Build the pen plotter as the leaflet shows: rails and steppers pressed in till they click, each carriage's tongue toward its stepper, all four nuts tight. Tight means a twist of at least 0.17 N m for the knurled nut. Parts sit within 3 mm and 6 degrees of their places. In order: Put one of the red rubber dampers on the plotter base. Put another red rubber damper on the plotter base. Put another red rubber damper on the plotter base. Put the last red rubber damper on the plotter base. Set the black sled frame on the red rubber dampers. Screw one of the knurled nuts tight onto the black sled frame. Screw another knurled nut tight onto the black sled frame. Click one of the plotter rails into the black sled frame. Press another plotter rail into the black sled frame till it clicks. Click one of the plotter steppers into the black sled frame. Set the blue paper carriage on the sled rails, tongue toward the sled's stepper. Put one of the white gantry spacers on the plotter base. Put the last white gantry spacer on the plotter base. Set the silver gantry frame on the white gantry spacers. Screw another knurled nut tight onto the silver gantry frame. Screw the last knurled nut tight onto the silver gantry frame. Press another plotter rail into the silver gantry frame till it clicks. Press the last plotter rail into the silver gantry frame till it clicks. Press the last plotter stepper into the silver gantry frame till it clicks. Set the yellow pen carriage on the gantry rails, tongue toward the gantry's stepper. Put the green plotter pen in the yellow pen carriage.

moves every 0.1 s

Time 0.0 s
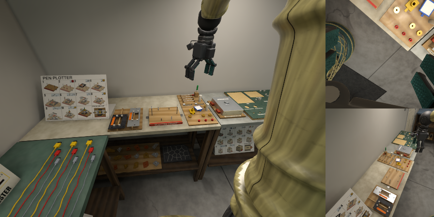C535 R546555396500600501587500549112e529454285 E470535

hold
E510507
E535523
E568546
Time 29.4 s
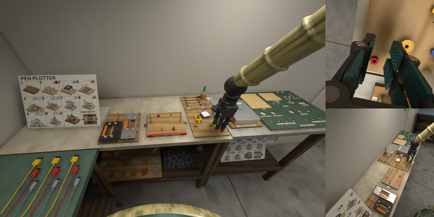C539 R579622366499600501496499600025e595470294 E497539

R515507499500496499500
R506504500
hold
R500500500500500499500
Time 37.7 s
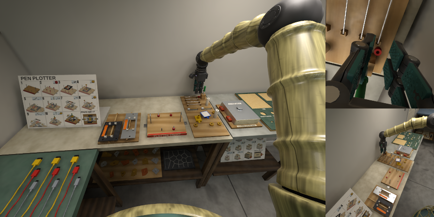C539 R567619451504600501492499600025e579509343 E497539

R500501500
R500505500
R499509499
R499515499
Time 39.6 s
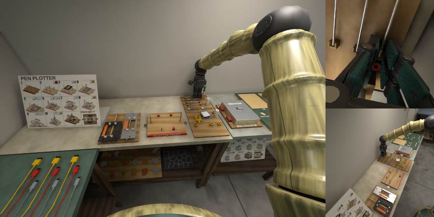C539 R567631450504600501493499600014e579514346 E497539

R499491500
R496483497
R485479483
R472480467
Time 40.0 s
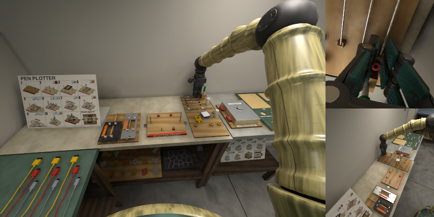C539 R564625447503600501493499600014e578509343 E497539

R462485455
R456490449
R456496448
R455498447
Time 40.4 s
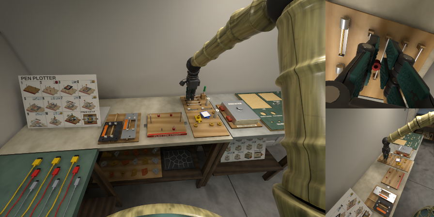C539 R547621427504600502493498600014e570493332 E497539

R455498446
R454498446
R454499446e468477476
R455499447
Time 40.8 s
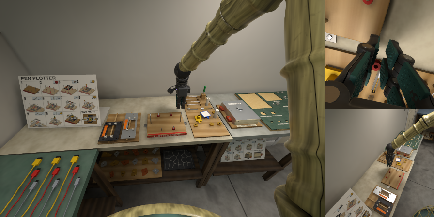C539 R530621407504600502493499600014e557481321 E497539

R455499447
R456499448
R457500450
R459501453
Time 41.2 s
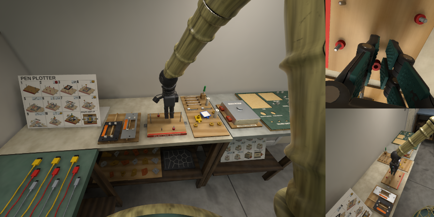C539 R508620381504600502494499600014e543473310 E497539

R465503459
R471505466
R480506477
R488506486
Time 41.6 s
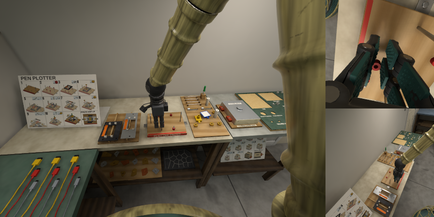C539 R496622367504600501493499600014e534470304 E497539

R495504494499500500500
R499502499
hold
hold
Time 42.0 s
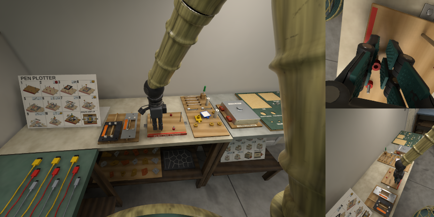C539 R495623365504600501493500600014e533471304 E497539

R500501500
R500502500
R500504500
R500505500
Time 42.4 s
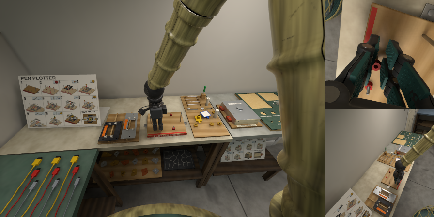C539 R495625365504600500493500600014e533471305 E497539

R500505500
R500505500
hold
hold
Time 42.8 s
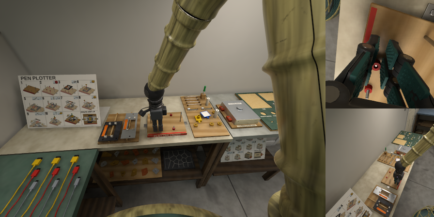C539 R495626365504600501493500600014e532472306 E497539

hold
R500503500
R500506500
R500507500
R500505500
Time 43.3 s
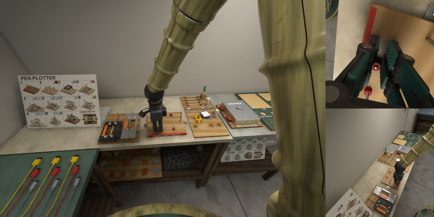C539 R495628365504600500493500600014e531473307 E497539

R500503500
hold
hold
hold
R500500500500500501514
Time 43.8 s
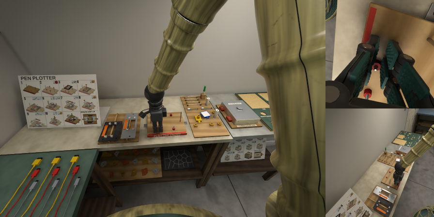C539 R495629366504600501493500600014e531473307 E497539

R500500500500500501511
hold
hold
R500497500
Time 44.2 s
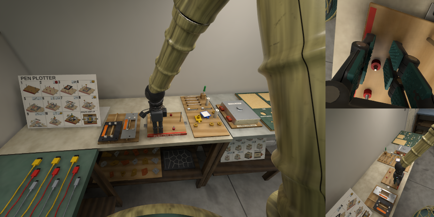C539 R495629366503600501493500600025e532473308 E497539

R500492500
R500492500
R500496499
R499499500
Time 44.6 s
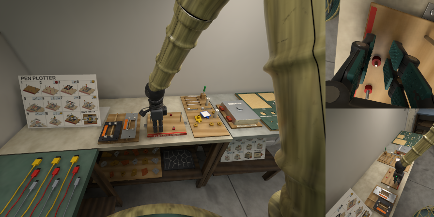C539 R495627366503600501493500600025e533472306 E497539

hold
hold
R500492500500500499540
R500483500500500499540
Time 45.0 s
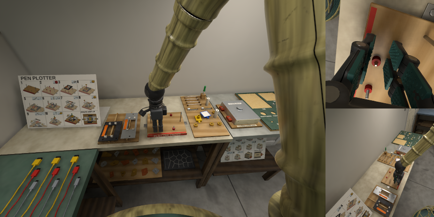C539 R495625366504600501493500600025e533472305 E497539

R500472499500500500540
R500465499500499501540
R500463500500496500540e515486479
R498463502500492500533e515488482
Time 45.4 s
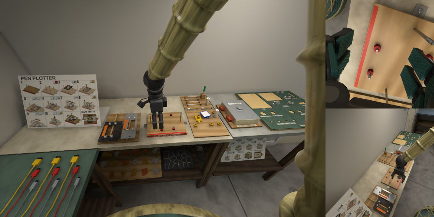C539 R494611365504600501491499600091e538466297 E497539

R488458507499482500500
R477453513498472500500
R465458520498466501500
R454465525499463501500
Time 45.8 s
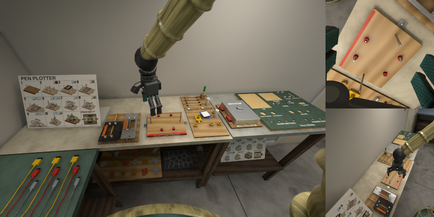C539 R485593371503600501455501589112e548465298 E497539

R449474528499465501500
R450481527499470501500
R455487525500473501500
R458490523500473501500
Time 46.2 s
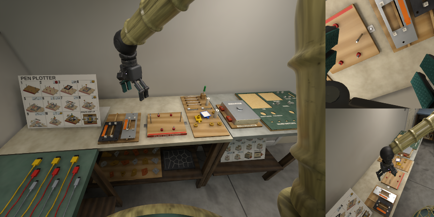C539 R465583382502600500419501559112e546473311 E497539

R456490523500474501500
R454491525500477501500
R457494523500479502500
R465498518500482502500
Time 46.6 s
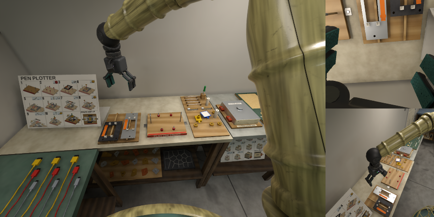C539 R447579392501600500404501526112e538484323 E497539

R477501512500487501500
R488504506501492500500
R494503502501496501500
hold
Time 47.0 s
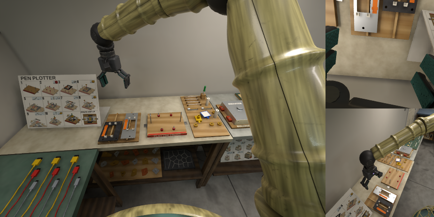C539 R440580396500600500401500512112e533489327 E497539

hold
R500495499500503500500
R499489496500507500500
R495488484500513500500
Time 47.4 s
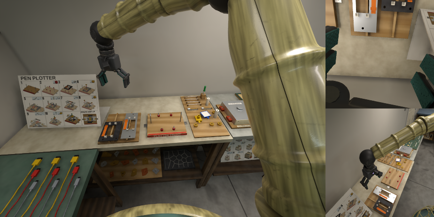C539 R440578395500600500401500515112e533488326 E497539

R491492471500517500500
R488499462500522500500
R488506461500527500500
R489516463500536500500
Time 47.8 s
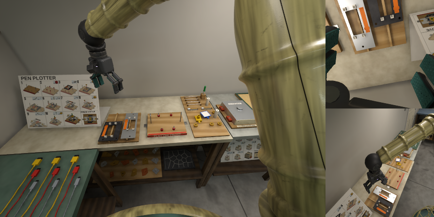C539 R435577381500600501413499549112e528479315 E497539

R489526467499543500500
R491537473499544500500e472495480
R493545478500540500500e484505499
R497547485500532500500e493512513
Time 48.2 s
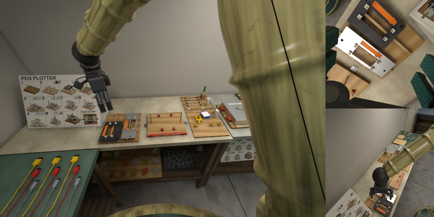C539 R431592369500600501459499591112e517477307 E497539

R498547490499525500500e497517522
R498545493500518500500e496519522
R498544495500513500500e495519521
R499541497500509501500e496519520
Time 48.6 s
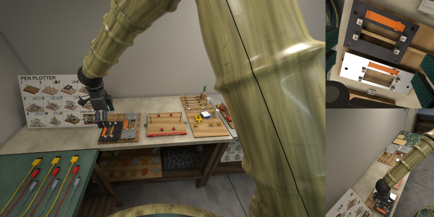C539 R430610365500600500485500599112e515485316 E497539

R500536498500506501500e493516515
R500527499e492512508
R499516499e493507504
R500507500e497503502
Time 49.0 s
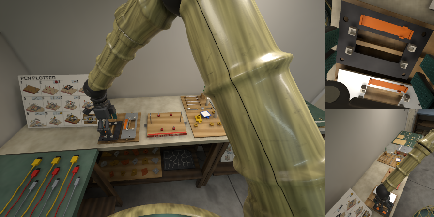C539 R430624365500600500493500600112e512490320 E497539

R501502500e499501501
hold
hold
R499505500
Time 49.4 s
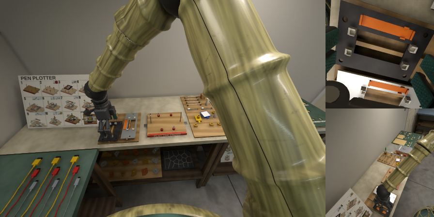C539 R430625365500600500493500600112e511490320 E497539

R500511500
R500514500e498508507
R500512500e501508509
R500506500e501505506
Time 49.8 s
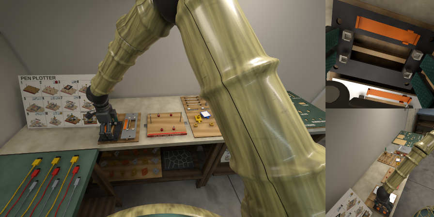C539 R430631365500600500493500600112e511494323 E497539

Re501502502
hold
hold
R500500500500500500460
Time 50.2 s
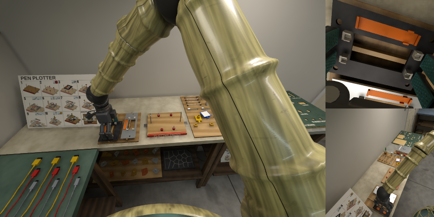C539 R430631365500600500493500600112e511494323 E497539

R500500500500500500460
R500500500500500500460
R500500500500500500490
R500500500500500500490
R500500500500500500490
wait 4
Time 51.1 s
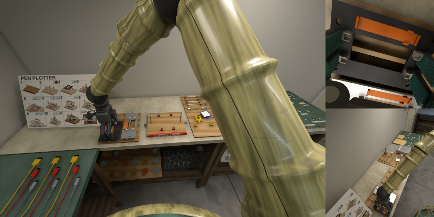C539 R430631365500600500493500600102e511494324 E497539

R500493500
R501483500
R506467501
R514456503
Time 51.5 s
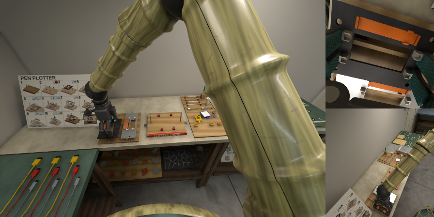C539 R431623365500600500493499600102e514490321 E497539

R528454506
R542460509
R553472512
R559482513
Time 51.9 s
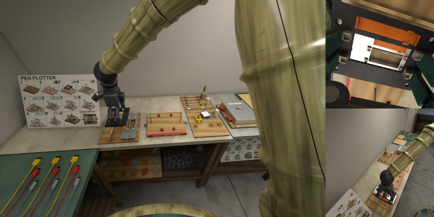C539 R448606369499600501493499600102e533480317 E497539

R561491514e549491499
R562497514e548494500
R562501514e545496500
R561503514e544498499
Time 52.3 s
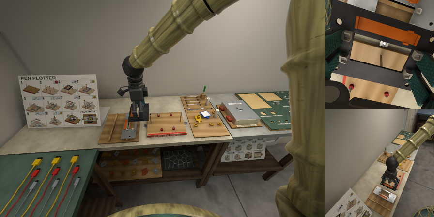C539 R474604374499600500493500600102e554477316 E497539

R557507512e539501499
R554512511e535504501
R546519510e527506504
R539525509e519508507
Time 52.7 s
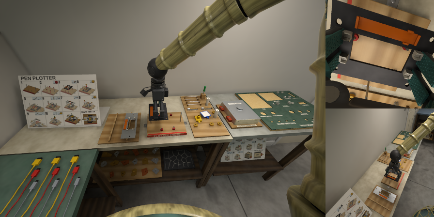C539 R497609379499600500493500600102e570479317 E497539

R528530507e509510510
R517531503e501511512
R508524501e496508510
R502515500e495505507
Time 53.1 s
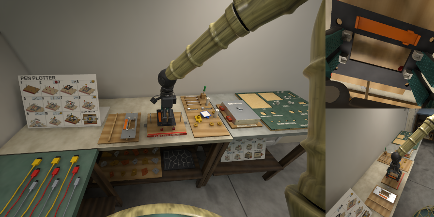C539 R506621381499600500493500600102e572483321 E497539

R500507500e497502504
Re499501501
hold
hold
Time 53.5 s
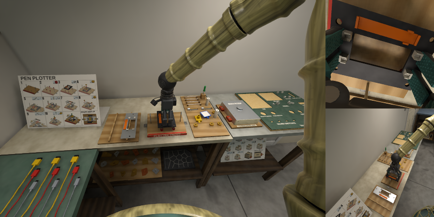C539 R506624381500600500493500600102e571484322 E497539

R500501500
R500504500
R499505499
R499505499
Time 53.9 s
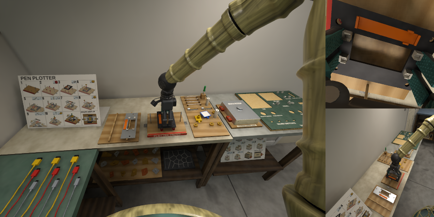C539 R506625381500600500493500600102e571484323 E497539

hold
hold
hold
R500503500
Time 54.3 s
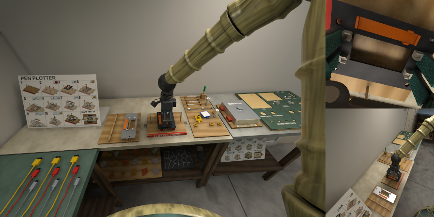C539 R506626381500600500493500600102e570484323 E497539

R500506500
R500508500
R500507500
R500504500
